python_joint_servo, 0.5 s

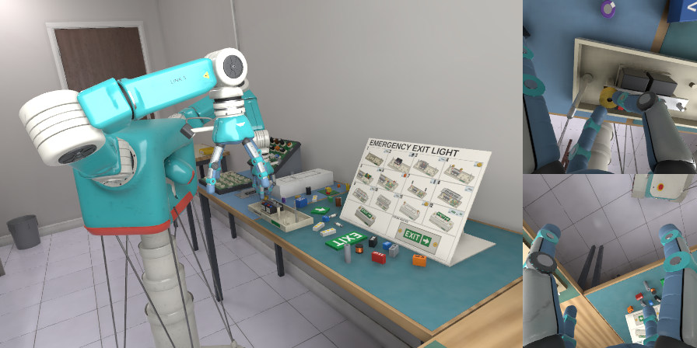R joints 96 95 -69 111 114 -101 -10, 383 -394 311, 0 1 -100, 64 77 1, 126, tips 0 -73 123, 72 0 123, 0 72 123, -72 0 123. L joints 112 63 -124 126 -86 50 72, 367 246 75, -1 0 -100, 100 -4 -1, 13, tips 0 13 123, 96 0 109, 0 -14 124, -96 0 109. Torso joints 376. Base. Camera 501 -1068 486, -10 96 -25, 99 8 -11
right.servo_j([1.678, 1.653, -1.209, 1.930, 1.988, -1.762, -0.183])
right.gripper.move(0.126)
right.move_thumb(0.000, -0.073, 0.123)
right.move_index(0.072, 0.000, 0.123)
right.move_middle(0.000, 0.072, 0.123)
right.move_ring(-0.072, 0.000, 0.123)
left.servo_j([1.948, 1.093, -2.166, 2.195, -1.494, 0.865, 1.265])
left.gripper.move(0.013)
left.move_thumb(0.000, 0.013, 0.123)
left.move_index(0.096, 0.000, 0.109)
left.move_middle(0.000, -0.014, 0.124)
left.move_ring(-0.096, 0.000, 0.109)
torso.move(0.376)
base.move(0.000, 0.000, 0.000)

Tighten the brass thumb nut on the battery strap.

right.servo_j([1.674, 1.653, -1.211, 1.932, 1.986, -1.758, -0.183])
left.servo_j([1.959, 1.080, -2.196, 2.196, -1.506, 0.834, 2.423])
left.move_thumb(0.000, 0.013, 0.124)
left.move_middle(0.000, -0.014, 0.123)
torso.move(0.377)
